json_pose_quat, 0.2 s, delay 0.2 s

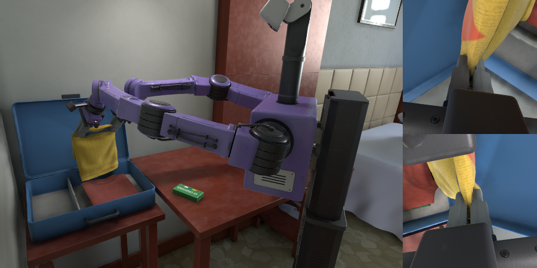R 717 40 256, 58 4 -82, 74 -46 50, 8. L 784 148 256, 58 4 -81, -73 46 -50, 8. Base. Camera -8 846 587, 36 -88 -32, -92 -39 4
{"right": {"position": [0.717, 0.040, 0.256], "rotation": [0.140, 0.809, 0.503, 0.270], "gripper": 0.008}, "left": {"position": [0.784, 0.148, 0.256], "rotation": [0.271, -0.501, 0.809, -0.141], "gripper": 0.008}, "base": [0.000, 0.000, 0.000]}

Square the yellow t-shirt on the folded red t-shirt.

{"right": {"position": [0.711, 0.044, 0.281], "rotation": [0.133, 0.817, 0.500, 0.255], "gripper": 0.004}, "left": {"position": [0.779, 0.152, 0.282], "rotation": [0.259, -0.501, 0.815, -0.133], "gripper": 0.004}}
